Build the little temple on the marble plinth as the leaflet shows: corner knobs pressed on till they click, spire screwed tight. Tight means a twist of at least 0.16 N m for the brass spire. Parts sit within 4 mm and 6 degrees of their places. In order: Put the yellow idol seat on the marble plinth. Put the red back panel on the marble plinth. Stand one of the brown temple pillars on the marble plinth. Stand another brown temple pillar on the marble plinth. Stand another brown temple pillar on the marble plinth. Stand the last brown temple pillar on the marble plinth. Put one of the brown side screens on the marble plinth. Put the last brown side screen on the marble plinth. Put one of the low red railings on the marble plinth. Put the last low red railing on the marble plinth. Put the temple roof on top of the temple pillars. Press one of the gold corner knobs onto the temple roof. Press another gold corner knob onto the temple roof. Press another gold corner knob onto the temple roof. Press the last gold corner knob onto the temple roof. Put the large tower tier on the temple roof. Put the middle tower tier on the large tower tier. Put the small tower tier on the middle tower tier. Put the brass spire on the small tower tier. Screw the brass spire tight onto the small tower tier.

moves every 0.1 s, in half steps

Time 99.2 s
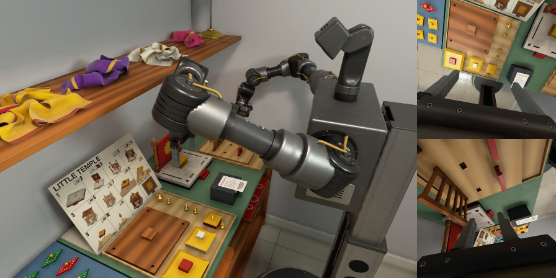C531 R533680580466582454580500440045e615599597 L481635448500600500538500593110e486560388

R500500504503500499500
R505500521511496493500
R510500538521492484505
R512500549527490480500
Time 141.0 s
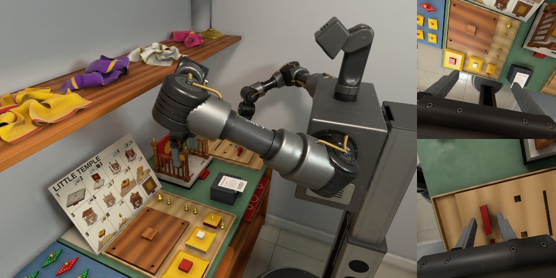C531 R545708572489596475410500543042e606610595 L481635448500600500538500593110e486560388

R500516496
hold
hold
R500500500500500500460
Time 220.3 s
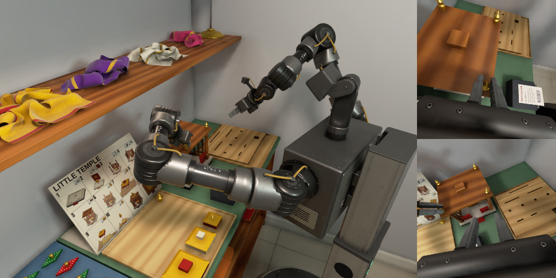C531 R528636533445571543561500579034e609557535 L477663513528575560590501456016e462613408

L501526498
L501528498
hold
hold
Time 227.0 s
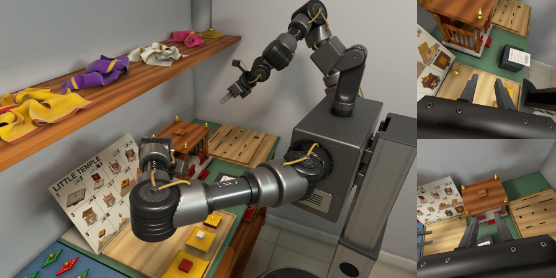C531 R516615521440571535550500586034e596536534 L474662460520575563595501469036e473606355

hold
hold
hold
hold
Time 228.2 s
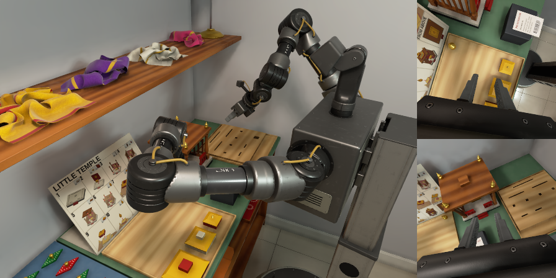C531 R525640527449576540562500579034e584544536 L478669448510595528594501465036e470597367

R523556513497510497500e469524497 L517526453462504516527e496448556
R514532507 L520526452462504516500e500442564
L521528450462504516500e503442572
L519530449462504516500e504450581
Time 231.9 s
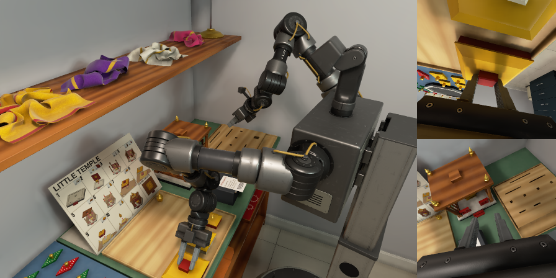C531 R527646528451577541564500577034e580547536 L482710395473578444590500457036e467609416

hold
hold
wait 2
L499478502
L500454506500502500500
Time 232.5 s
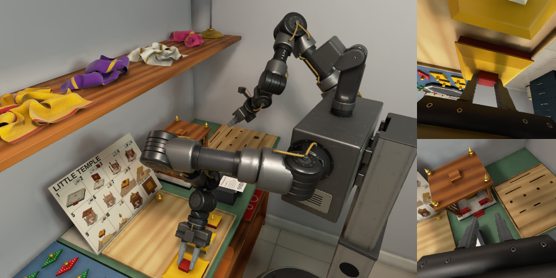C531 R527646528451577541564500577034e580547536 L481709395473578444590500456035e467608416

L500440530500508500500e511440521
L498434557500516500500e524428550
L495430581499522502500e539418574
L495430594499526502500e551412581
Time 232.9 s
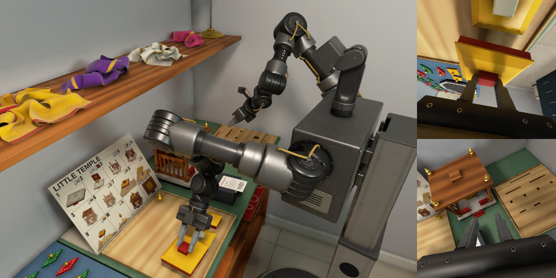C531 R527646528451577541564500577034e580548535 L481698403469579447586500450035e472594424

L496432599500528500500e556418572
L496432599500528500500
L493434600500528500500
L493436600500528500500e564426545
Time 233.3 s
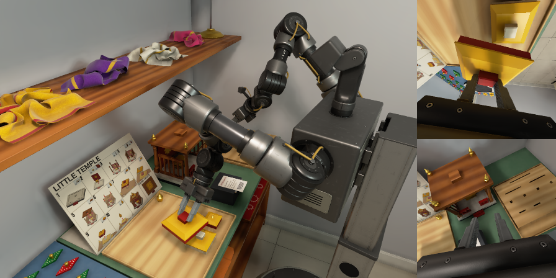C531 R527646528451577541564500577034e580547535 L480682426458579455573500432035e482578436

L492436602500530500500e571424543
L494434602499532502500e563436532
L495434605499532502500e552448521
L494436602502532501500e548454515
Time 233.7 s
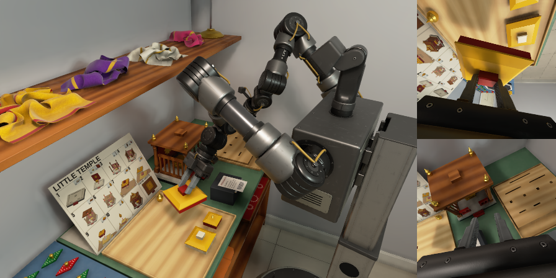C531 R527646528451577541564500577034e580548536 L478670445450578463558500419035e495564443

L490438603502532501500e546458513
L491438605502534501500e543464510
L492438608500536500500e541468509
L492440608500536500500e539472510
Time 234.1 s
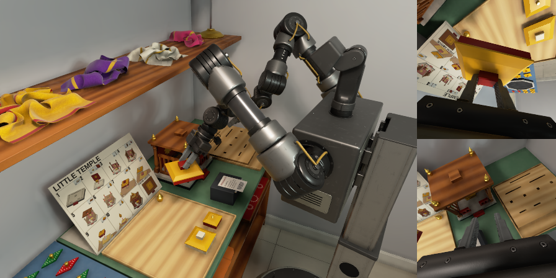C531 R527646528451577541564500577034e580548535 L476656469442579478535500406035e504556446

L492444608502538501500
L491448610501538503500
L490454614501538503500
L489458617502538501500
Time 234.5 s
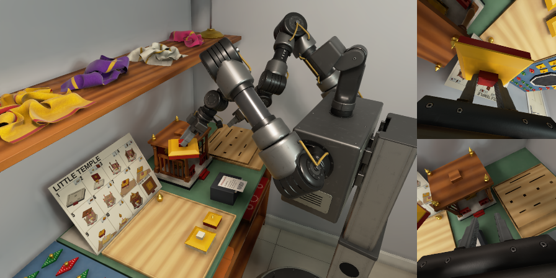C531 R527646528451577541564500577034e580548535 L474646492438578494509500400035e511554449

L489466617502536501500
L487478621502536501500
L487494621502536501500e494546538
L485510620502536501500e481564540
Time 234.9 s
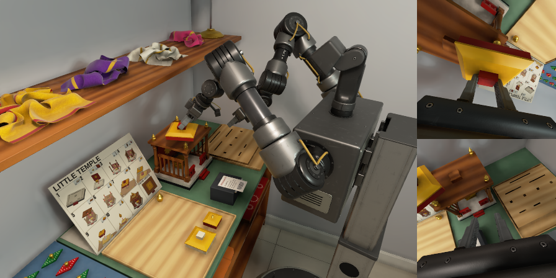C531 R527646528451577541564500577034e580548535 L472641517439579511483500401035e513558455

L482528617502534501500e477580545
L481542610502532501500e483584547
L485546593502526501500e486586544
L488542568501518503500e490574533
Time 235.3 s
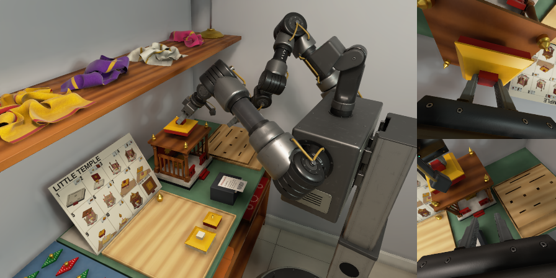C531 R527646528451577541564500577034e580548535 L468648539443579524462500408035e510575465

L492526538502510501500e493548519
L495510513502504501500
hold
hold
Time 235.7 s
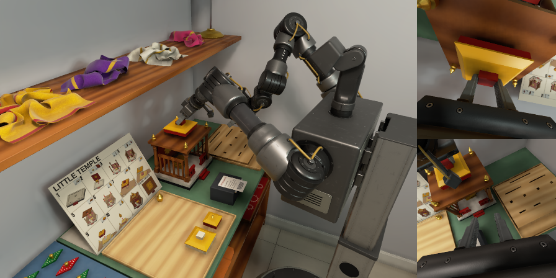C531 R527646528451577541564500577034e580548536 L467651544444578527457500410035e509581467

hold
hold
L501504498
L501508496500502500500
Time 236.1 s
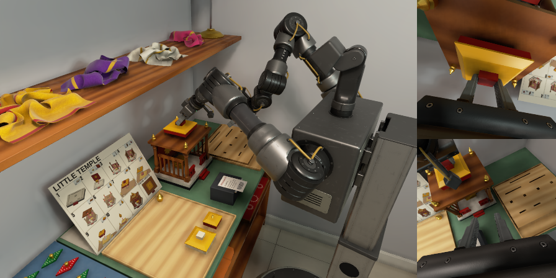C531 R527646528451577541564500577034e580548536 L467652544444578527457500410035e509581467

L501514496e485516499
L501518498e485520499
L500526500
L502528501
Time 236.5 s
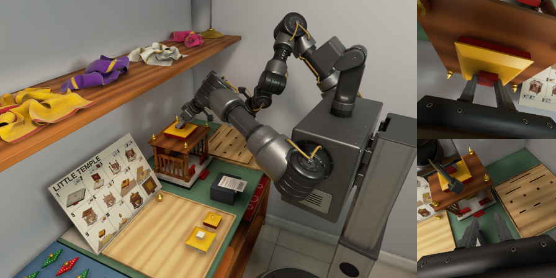C531 R527646528451577541564500577034e580548536 L467656544444578527457500410035e506585467

L503518499
hold
L503504499
hold
hold
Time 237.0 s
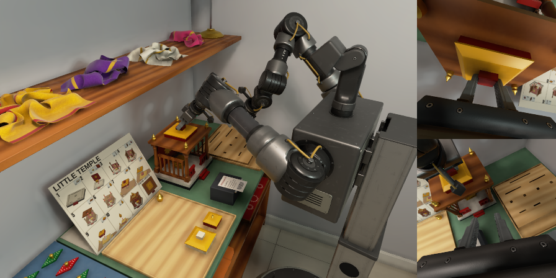C531 R527646528451577541564500577034e580548536 L467658544444578527457500410035e506586467

L500506500500500500523
hold
hold
hold
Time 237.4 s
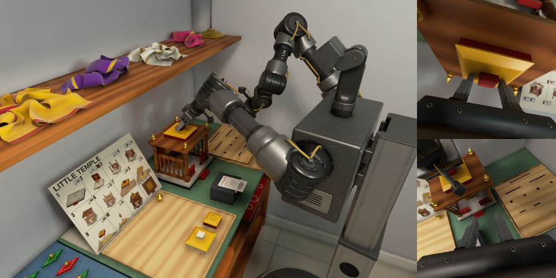C531 R527646528451577541564500577034e580548536 L467658544444578527456500410058e506586467

L500500500
hold
hold
hold
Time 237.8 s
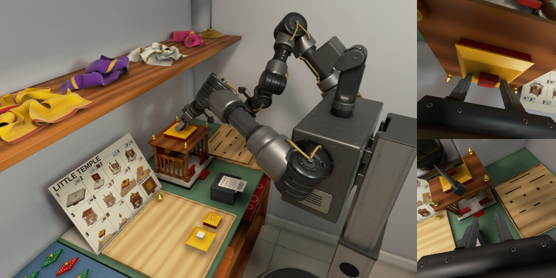C531 R527646528451577541564500577034e580548536 L467658544444578527457500410058e506586467

L514480492
L527462484
L530460477500504500500
L521474465500510500500
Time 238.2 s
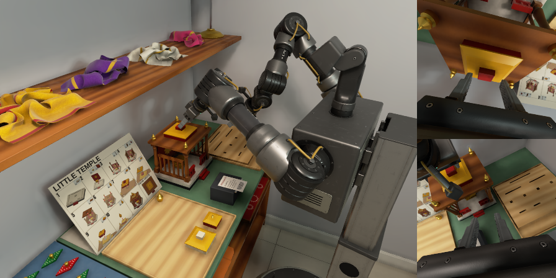C531 R527646528451577541564500577034e580548536 L472652540444578528455500411058e505581464

L513490441501518503500
L509506418501528503500
L506514402501534503500
L507518394502538501500
